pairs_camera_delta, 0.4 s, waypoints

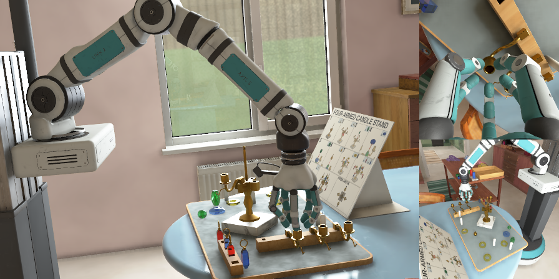R 213 199 1277, 8 97 21, 99 -10 6, 35, tips 0 -25 146, 24 -8 147, 15 21 147, -15 21 147, -24 -8 147. Base. Camera 543, -9 -98 -17

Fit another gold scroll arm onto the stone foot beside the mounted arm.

position x=+2 y=+25 z=+5 grip=+1 thumb thumb_x=+0 thumb_y=+0 thumb_z=+1 index index_x=+0 index_y=+0 index_z=+0 middle middle_x=+0 middle_y=+0 middle_z=+0 ring ring_x=+0 ring_y=-1 ring_z=+0 little little_x=+0 little_y=+0 little_z=+0 | base forward=+0 left=+0 turn_left=+0.0
